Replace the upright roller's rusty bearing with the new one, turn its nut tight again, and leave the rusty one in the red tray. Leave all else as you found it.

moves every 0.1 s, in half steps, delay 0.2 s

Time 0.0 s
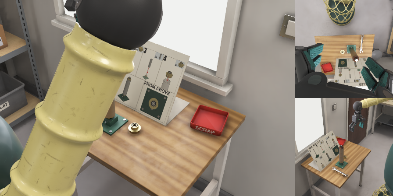C538 R462621479500600501442499582112e493548363

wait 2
R500502504500504500500
R502508510500510500500e506506512
R503512518500514500500e513512522
R505516524500520498500e513516528
R503520530500526498500e513520534
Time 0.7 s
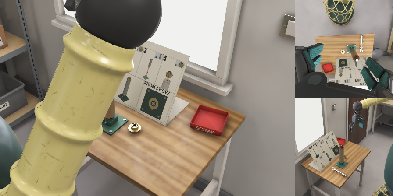C538 R462622480500600501445499584112e493548364

R501524534500530500500e515524539
R503528538500534500500e518526543
R506532542500538498500e520532549
R502536544500540498500e520536551
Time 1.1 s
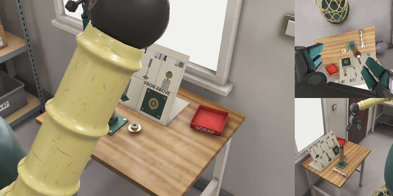C538 R463626486500600500462500593112e496552372

R500538548500542500500e520538551
R500538548502544500500e520540551
R500540546502546498500e520542551
R498540544502544498500e518542549
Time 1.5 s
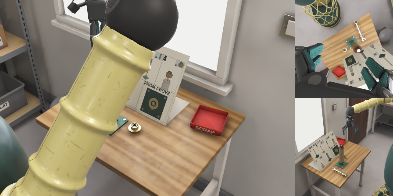C538 R464634496501600499493501600112e500560383

R498538542502542500500e516542545
R497538540502540500500e514542544
R495534536502536500500e511540540
R495530532502532500500e509534534
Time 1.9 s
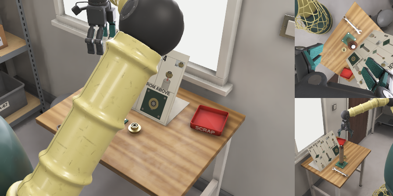C538 R463643506501600499527500596112e504570394

R495528526502528500500e507530530
R495524522502524500500e507526524
R497516516500518500500e505520518
R498510510500510500500e502512510
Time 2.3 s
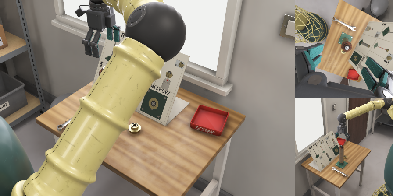C538 R462650514500600500551500586112e506578402

R496506504502504500500e502506504
hold
R500498500500500500500
hold
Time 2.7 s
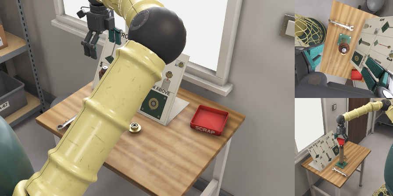C538 R462653516500600500559500581112e507581405

hold
R500516500500500500460
R500532500500500500460
R502540502500500500460
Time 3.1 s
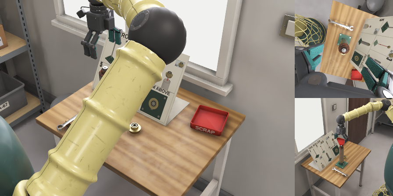C538 R462652516500600500559500581112e507581405

R502542502500500500460e510518508
R500542500500500500463e512520508
R500542500e510516508
R500532500
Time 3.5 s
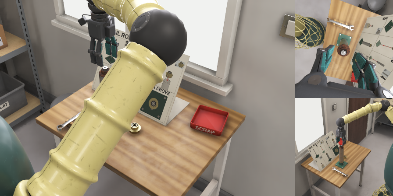C538 R462661517500600500559500581056e508583407

R500520500
R500510498
hold
hold
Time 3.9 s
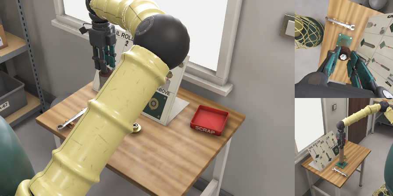C538 R462668517500600500559500581031e509586408

R500498500500500500469
hold
R500500500
hold
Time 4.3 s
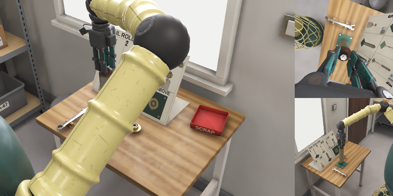C538 R462668516500600500559500581028e509586408

hold
hold
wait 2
R500500502500482500500
R500500500500460500500e516520501
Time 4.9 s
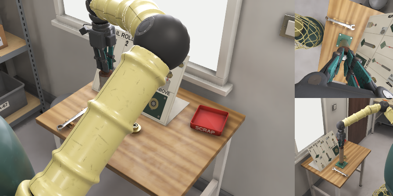C538 R462668516500600500559500581012e509586408

R500500500500444502500
R500500500500434502500e526532505
R500500502500414500500e528540507
R500500502500394500500e530548509
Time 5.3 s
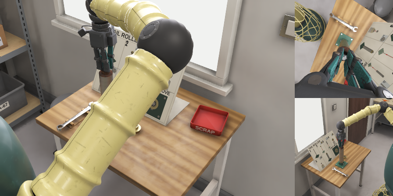C538 R462668516500600500539500592013e512589409

R500500502500388502500e530550509
R500500502498392502500e526548509
R500500502500396500500e524546509
R498500502500396500500
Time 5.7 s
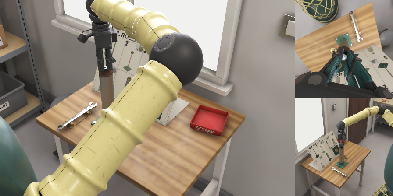C538 R462668516500600500468500595013e518598410

R500500502500396502500e518540509
R498500502500396502500e518544509
R500500502500396502500e514540509
R498500502500396500500e512540510
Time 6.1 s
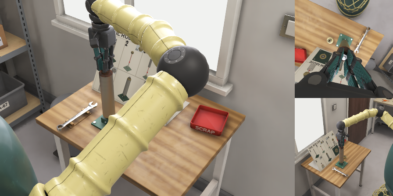C538 R462668516500600500409500542012e522607412

R498500502500396500500e510538510
R498500502498396502500e508536510
R498500502498396502500e508534510
R498500504500396502500e506532510
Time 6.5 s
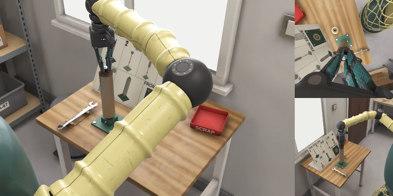C538 R462668516500600500406500465012e525616414

R498500504500396502500e506532508
R498500504500396500500e504530508
R498500504500396500500e504528508
R498500504498398500500e502526508
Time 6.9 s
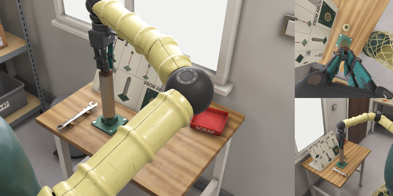C538 R462668516500600500459500409012e527622415

R498500504498400500500e500524508
R498500504500402502500e502524506
R498500504500400502500e502524506
R498500504500400500500e500524508
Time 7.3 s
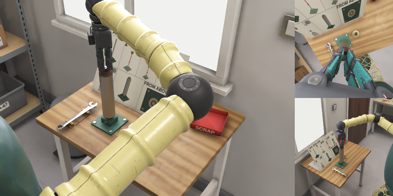C538 R462668516500600500536500407012e528628417

R498500504500400502500
R498500504500400502500e500518506
R498500504500402500500e500522506
R498500504500424502514
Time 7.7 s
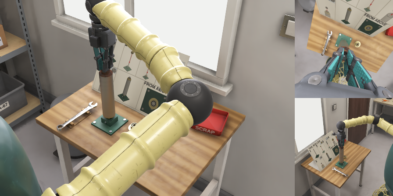C538 R462668516500600500590500457012e528632418

R498500504500464502500
hold
hold
R500500498500500500500
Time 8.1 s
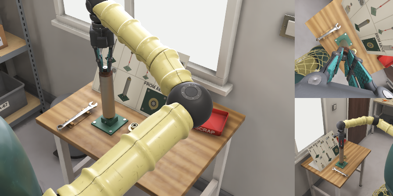C538 R462668516500600500600500509024e528635419

hold
hold
hold
R500500500500544500500e500498500
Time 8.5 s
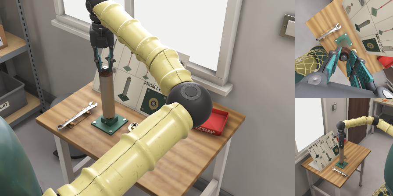C538 R462668517500600500600500510026e528635419

R500500498500588500500e500490498
R500500498500600498500e500482494
R500500498500602498500e500482494
R500500498502604500500
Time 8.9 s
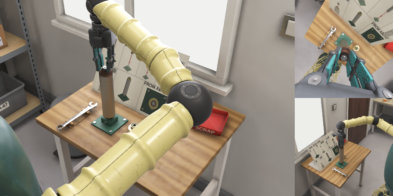C538 R462668516500600500595500467026e528634418

R502500500502602500500e500480494
R500500498500600500500e498484496
R500500500500602500500e498478494
R500498500502602498500e498472492
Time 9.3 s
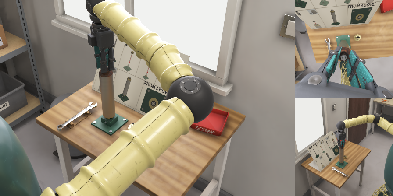C538 R463668516500600500543500410026e528629417

R498498500502604500500e496474494
R498500500500602500500e496476494
R500498500500600500500e494472494
R500500500500602500500e494470492
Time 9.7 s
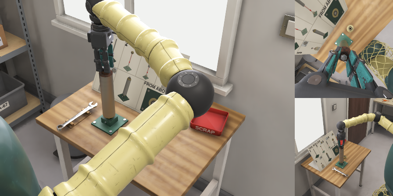C538 R462668516500600500466500406026e527624416

R500498500502604500500e494470492
R500498500500602500500e492470494
R500500500500602500500e490468494
R500500500500602498500e490468492
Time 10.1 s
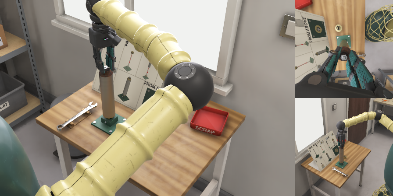C538 R462668516500600500409500458026e526618414

R500498500502602498500
R498498500502602500500e488464490
R498498500502602500500e488468492
R500500500500602500500e484464493
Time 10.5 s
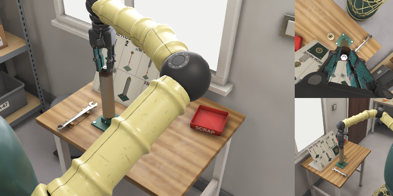C538 R462668516500600500406500535026e523610413

R500498500500604500500e482458491
R500498498502606500500e480458491
R500498498502606500500e476456491
R500498500500608500500e472454491
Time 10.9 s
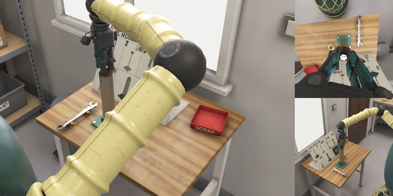C538 R462668516500600500459500591026e520601411

R500498502500608500500e470454493
R500498500500598500500e470458493
R500498498500562500500
R500498500502522500500
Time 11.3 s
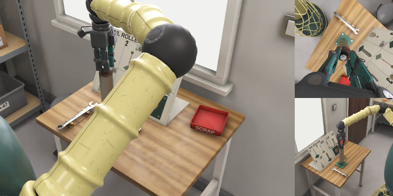C538 R462668516500600500539500592026e513591409

hold
R500500500500498500473
hold
hold
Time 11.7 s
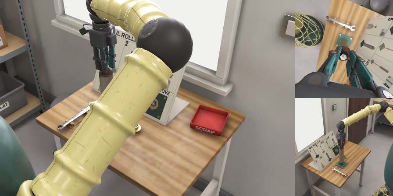C538 R462668516500600500555500583026e511587408

hold
R500500500500494500500
R500500500500454500500e518524505
R500500500500412500500e532544509
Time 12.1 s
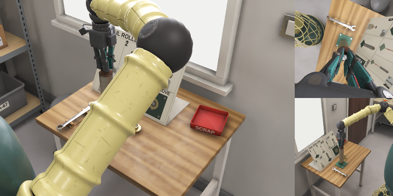C538 R462668516500600500554500584012e511588408

R500500500498394500500e532548509
R500500500498390500500e530550509
R500500500498392502500
R500500500498396502500e524546509
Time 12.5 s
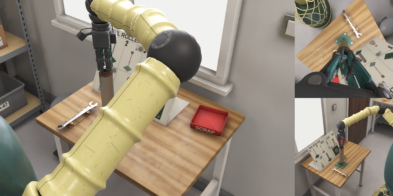C538 R462668516500600500492500600012e516595410

R500502500498398500500e524548509
R500502500498398502500e518544511
R500502500498398502500e516540509
R500502500498396500500e514540509
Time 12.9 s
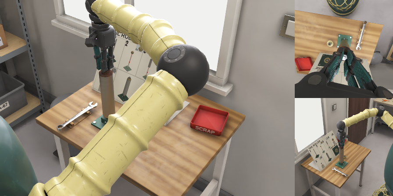C538 R462668516500600501423500563012e521605411

R500502500498396500500e512540510
R500502500498396500500e510538510
R500502500498398500500e508534510
R500502500498396500500e508536510
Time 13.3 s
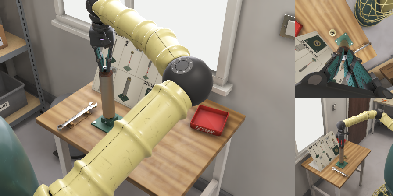C538 R462668516500600501401500489012e525613413

R500502500498396500500
R500502500498396500500e504530510
R500502500498396500500e504532510
R500502500498396500500e502530510
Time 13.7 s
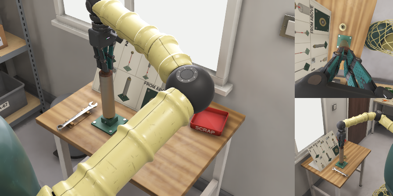C538 R462668516500600501439501421012e527620414

R500502500498398500500e502530510
R500502500498400500500
R500502500498400500500e500522508
R500502500498402500500e500528510
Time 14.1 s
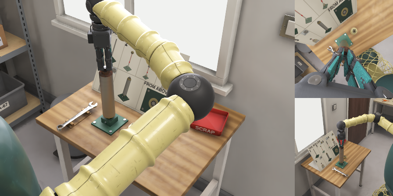C538 R462668516500600501514501401012e528627416

R500502500498406500515
R500502500498440500500e498512506
R500502500498480500500
hold
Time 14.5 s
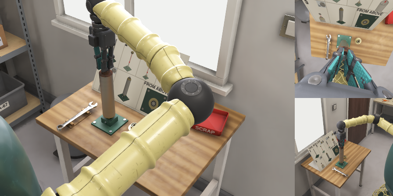C538 R463668516500600501575501433017e528631417

R500498500500500498500
hold
R498500500500500500500
hold
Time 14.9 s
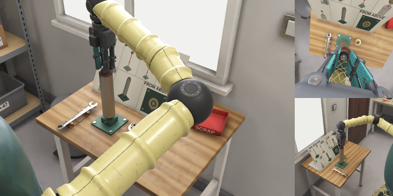C538 R463668516500600500577500437027e528632418

hold
R500500500500544500500e500492498
R500500500500586500500e498482496
R500498500502598500500e498480496
R500500500502602500500e498480496
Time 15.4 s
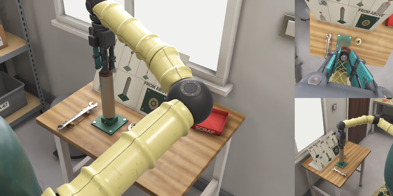C538 R462668516500600500568500426027e528631418

R500500500500602500500e496476496
R500500500500602500500e496472494
R498500500500602498500e496472492
R500498500500600498500e494474494
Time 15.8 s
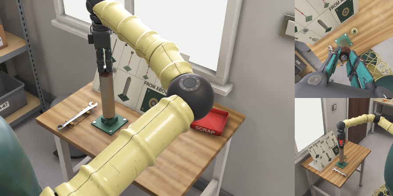C538 R463668516500600500497500400027e528626416

R500498500502600500500e496474492
R500498500502600500500e496472492
R500498498500602500500e492466492
R498500498500602500500e492468492
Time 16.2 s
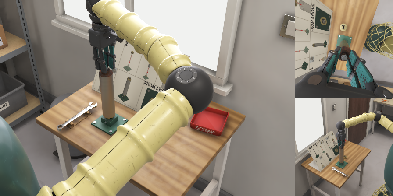C538 R462668516500600500428500431027e526620415

R498500500502600500500e490466492
R500500500502600500500e490468492
R500498500500600500500e488468494
R500498500500602500500e486464495
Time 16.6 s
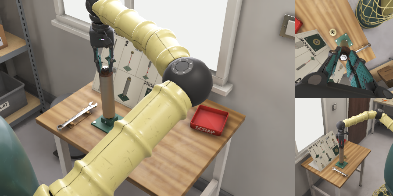C538 R462668516500600500400500502027e525613413

R500498500500602500500e484462493
R500498500502600500500e484462491
R500498500502600500500e480460493
R500498500500602500500e478458493
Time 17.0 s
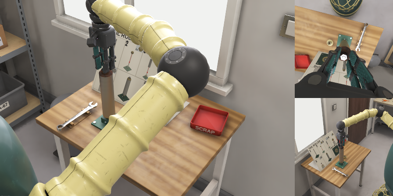C538 R462668516500600500430500572027e521605412

R500498500500602500500e476458493
R500498500500594498500e476460493
R500500498500558498500
R500500500
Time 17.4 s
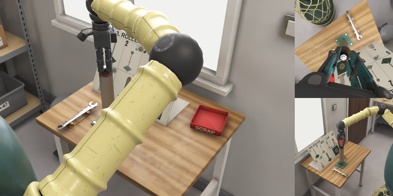C538 R462668516500600500501500600027e516596410

hold
R500500500502500502473
hold
hold
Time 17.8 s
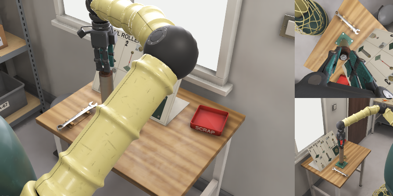C538 R462668516500600499526500597027e514593410

hold
R500498500500492500500
R500498500500452500500e512522506
R500500500500412500500e522540509
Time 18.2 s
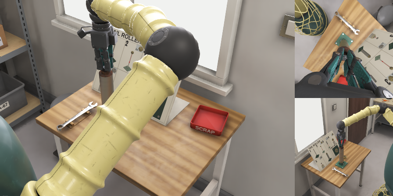C538 R462668516500600500526500596012e515593409

R500500500498396500500e524546509
R500500500498396500500e522544511
R500500502498398500500e520542509
R500500502498396500500e518542509
